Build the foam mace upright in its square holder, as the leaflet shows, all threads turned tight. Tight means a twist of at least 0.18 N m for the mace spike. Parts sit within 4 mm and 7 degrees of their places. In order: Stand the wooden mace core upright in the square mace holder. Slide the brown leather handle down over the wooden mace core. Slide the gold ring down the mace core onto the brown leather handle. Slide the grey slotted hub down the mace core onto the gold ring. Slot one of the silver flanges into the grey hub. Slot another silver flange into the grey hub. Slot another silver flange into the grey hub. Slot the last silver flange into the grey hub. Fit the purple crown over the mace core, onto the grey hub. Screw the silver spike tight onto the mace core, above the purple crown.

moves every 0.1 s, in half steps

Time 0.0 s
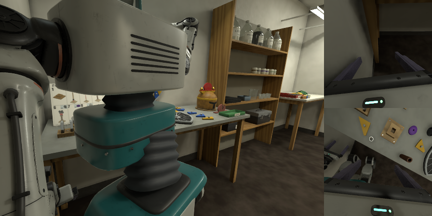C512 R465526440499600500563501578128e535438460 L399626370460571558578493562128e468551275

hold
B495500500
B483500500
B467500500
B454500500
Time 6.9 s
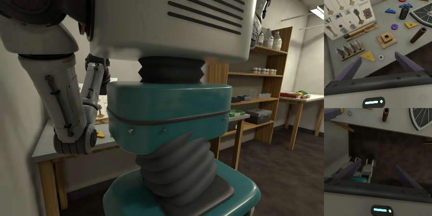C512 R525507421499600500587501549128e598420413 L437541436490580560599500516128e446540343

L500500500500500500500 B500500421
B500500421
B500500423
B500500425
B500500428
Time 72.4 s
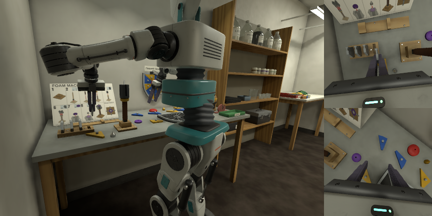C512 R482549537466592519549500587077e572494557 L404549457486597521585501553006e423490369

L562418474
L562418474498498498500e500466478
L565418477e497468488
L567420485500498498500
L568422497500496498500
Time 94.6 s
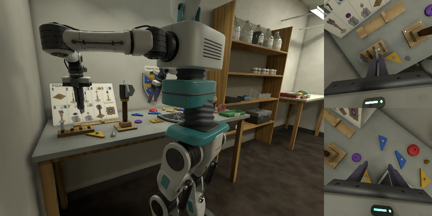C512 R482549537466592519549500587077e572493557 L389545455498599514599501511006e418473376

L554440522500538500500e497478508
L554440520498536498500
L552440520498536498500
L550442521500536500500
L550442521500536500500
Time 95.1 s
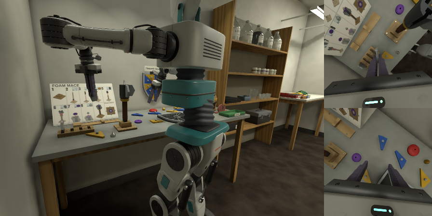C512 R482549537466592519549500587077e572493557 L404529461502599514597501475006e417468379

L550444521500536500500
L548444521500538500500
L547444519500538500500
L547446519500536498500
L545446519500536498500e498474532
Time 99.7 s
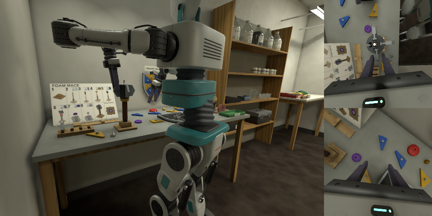C512 R482549537466592519549500587077e572493557 L433520473511599510562501421029e415465393

L474460474496474500500
L461476459496468500500
L452494443496466500500
L445502436496466500500
L443506438496466500500e512502439
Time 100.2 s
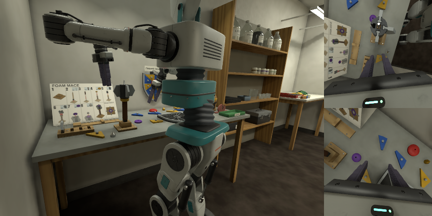C512 R482549537466592519549500587077e572493557 L422515461508599510582499443029e417464381

L444510442496466500500e512502449
L444512446496466500500e513502455
L442520452494466500500
L441526462496466502500
L442534470496464502500
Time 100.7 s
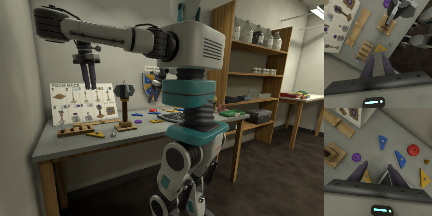C512 R482549537466592519549500587077e572493557 L406520447505600508596498472029e420465369

L442540476496464500500
L443548484494466500500
L441552492496466502500
L442556498496466502500
L440560502496466502500
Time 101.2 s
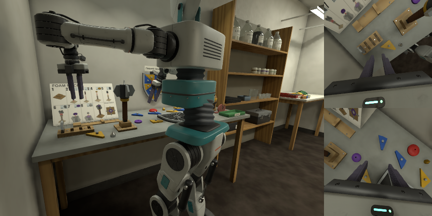C512 R482549537466592519549500587077e572493557 L390533443502600505600497506029e419469371

L440562504496466502500
L442560502496466502500
L442560500496466502500
L444558502496468502500e493514539
L450552504498472502500e491512543
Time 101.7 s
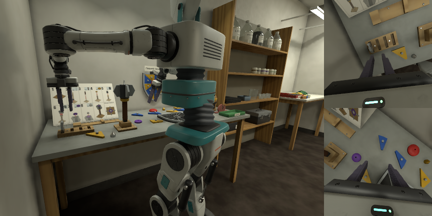C512 R482549537466592520549500587077e572493557 L374550443501600501593499538029e416474381

L458540503498476502500
L470532500498480502500
L478524500498486502500
L488512501
hold
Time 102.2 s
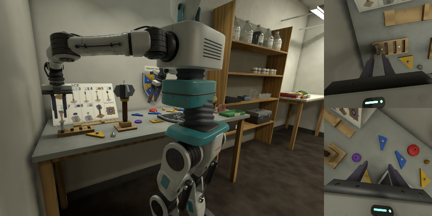C512 R482549537466592519549500587077e572493557 L366558443500600500585500552029e416477389

hold
hold
L500514500
L500532500
L500544500
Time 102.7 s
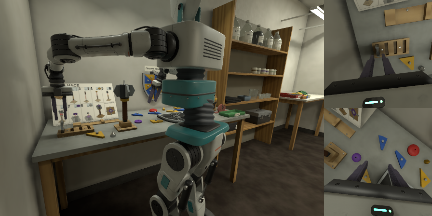C512 R482549537466592519549500587077e572493557 L366562443500600500585501552029e416478389

L500548500
L500546500
L500540500
L500530500
L500522500
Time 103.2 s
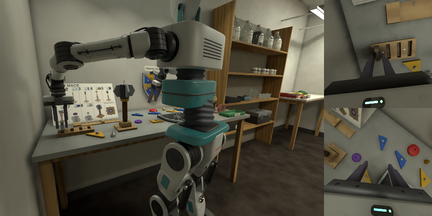C512 R482549537466592519549500587077e572493557 L366573443500600500585500552029e416484392

L500512498
L500504500
hold
hold
L500500500500500500471
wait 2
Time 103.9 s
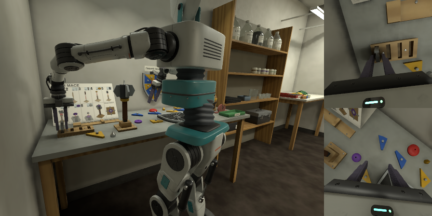C512 R482549537466592519549500587077e572493557 L366575443500600500585501552026e416485392

hold
hold
hold
L500490500
L500470500
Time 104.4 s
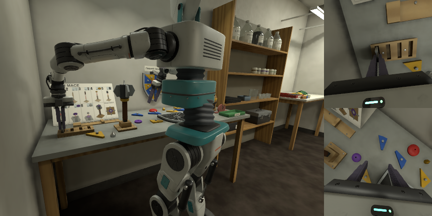C512 R482549537466592519549500587077e572493557 L366573443499600500585501552006e416484392

L500456500500506500500
L504452502500518500500e495472490
L508448505500528500500
L515448509500532500500
L521450515500534498500
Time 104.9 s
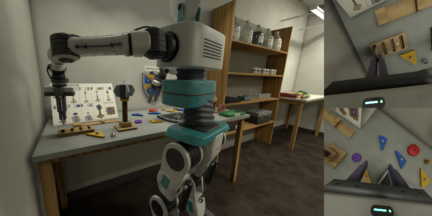C512 R482549537466592519549500587077e572493557 L368559445499600500595501532006e416478388

L525450520498536498500
L530452524498538500500
L532452524500536500500
L532454522500536500500
L530454522500536500500
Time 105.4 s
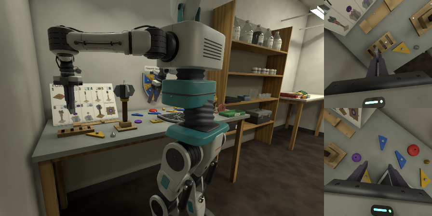C512 R482549537466592519549500587077e572493557 L377546451499600500600501497006e416473387

L530452524500536498500
L532452524500536498500
L532454522500536500500
L532452522500536500500e500474506
L532452524500536500500
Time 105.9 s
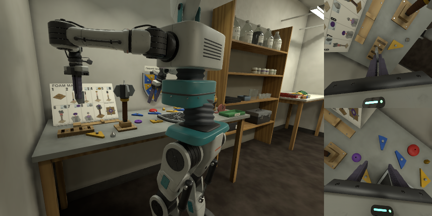C512 R482549537466592519549500587077e572493557 L385532458499600500593501463006e415468388

L532454524500536500500
L530456524500536498500
L530456522498538498500
L530460522500536500500
L530462522500536500500
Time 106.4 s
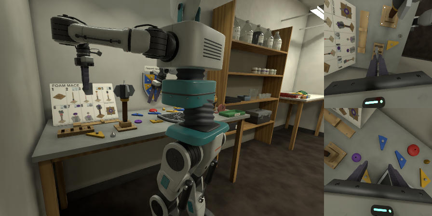C512 R482549537466592519549500587077e572493557 L393521463499600500576501435006e415463392

L532466522500536500500
L530468524500536500500
L530472522500536500500
L530476522500536500500
L530476522500536500500
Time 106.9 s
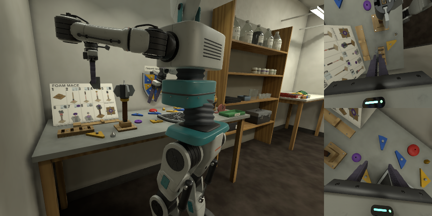C512 R482549537466592519549500587077e572493557 L402512470499600500546501411006e416460397

L528478522500536500500e503482518
L527480520500536500500
L529482520500536500500
L530482522500536498500
L528484522500536498500
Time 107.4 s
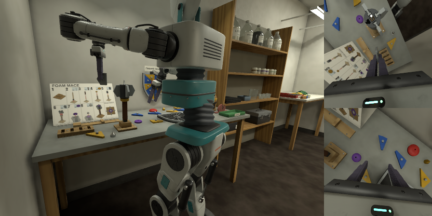C512 R482549537466592519549500587077e572493557 L410507476499600501512501401006e416457402

L528486522500536500500
L528486522500536502500
L527488520500536500500
L527490520500536500500
L527490520500536500500
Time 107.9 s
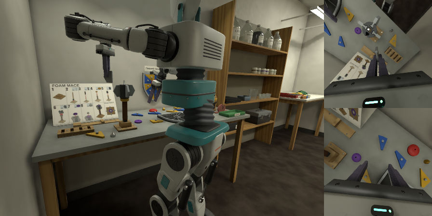C512 R482549537466592519549500587077e572493557 L417503481499600501481501402006e417456408

L530490522500536500500
L530490522500536500500e506492522
L527490520500536500500e508486522
L527490520500536500500
L527490520500536500500
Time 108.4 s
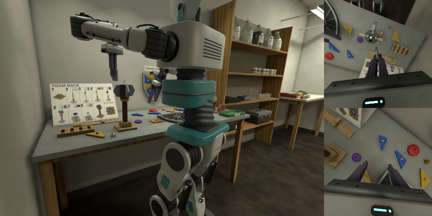C512 R482549537466592519549500587077e572493557 L426500488499600501445500417006e419453415

L530490522500536500500e509482517
L529492520500536500500e511476517
L529496516500534500500e507490514
L527502510500530498500e503502510
L524512502500522498500e500504504
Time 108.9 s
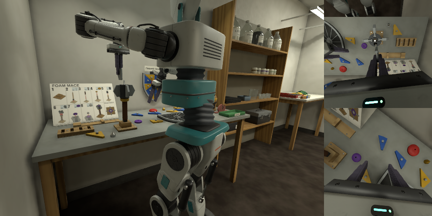C512 R482549537466592519549500587077e572493557 L434499492500600501422500438006e421450419

L520520495500514500500
L513518491
hold
hold
L500500500
hold
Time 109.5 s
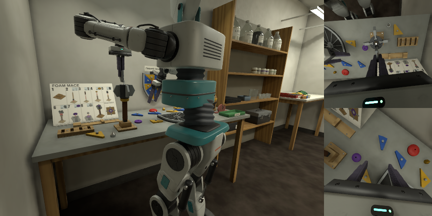C512 R482549537466592519549500587077e572493557 L436502491499600501419500441006e421452418

L500504500
L502512498
L502518498498500500500
L500516500
L500512502
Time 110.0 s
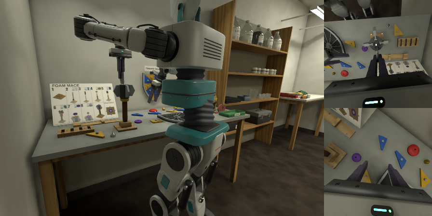C512 R482549537466592519549500587077e572493557 L436506491499600500419500441006e420453419

L500510500
L500508500
hold
L500502500
hold
hold
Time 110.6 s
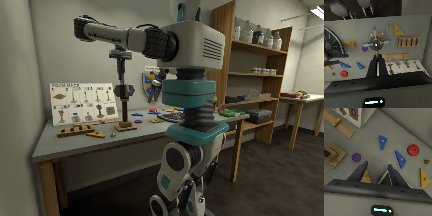C512 R482549537466592519549500587077e572493557 L436507491499600500419500441006e420454419

L500518500
L500536500
L500548498
L500552500
L500548500
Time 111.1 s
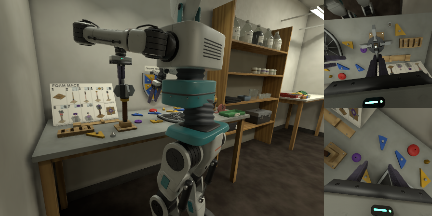C512 R482549537466592519549500587077e572493557 L436517491499600500419500441006e419459418

L500540500
L500528500e498508496
L500520500e500500500
Le500500500
hold
